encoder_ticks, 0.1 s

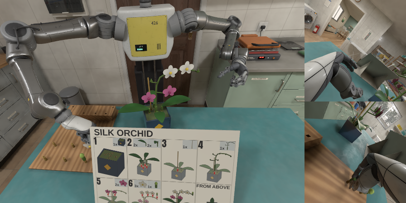R joints 75 76 -110 93 -27 28 79, 598 -302 49, 18 -2 -98, 17 99 1, 2, tips 16 36 134, 18 60 136, 7 48 72, -11 44 64. L joints -44 71 12 140 55 -1 86, 423 352 201, 34 -90 -26, -93 -36 0, 61, tips 12 -12 134, 25 -90 135, 6 -89 135, -11 -44 71. Torso joints 775. Base. Camera 1025 -40 593, -78 4 -63, 8 100 -5
2904,2907,802,3109,1737,2364,2949,2,16,36,134,18,60,136,7,48,72,-11,44,64,1548,2856,2186,3645,2673,2037,3026,61,12,-12,134,25,-90,135,6,-89,135,-11,-44,71,775,0,0,2048

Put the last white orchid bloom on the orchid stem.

2904,2907,802,3109,1737,2364,2949,0,17,46,131,19,50,133,7,48,69,-11,45,61,1548,2856,2186,3645,2673,2037,3026,61,13,-12,134,25,-90,135,6,-89,135,-11,-44,71,775,0,0,2048
